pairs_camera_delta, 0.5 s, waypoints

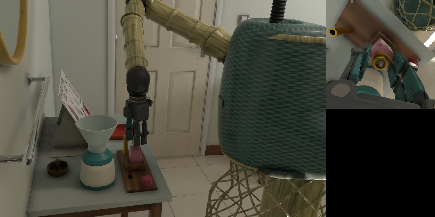R -102 112 1228, -6 93 35, 61 31 -73, 45. Camera 678, 6 -93 -35

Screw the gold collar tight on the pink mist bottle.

position x=+0 y=+0 z=+0 rotation rx=+1.0 ry=-14.3 rz=-5.6 grip=-28
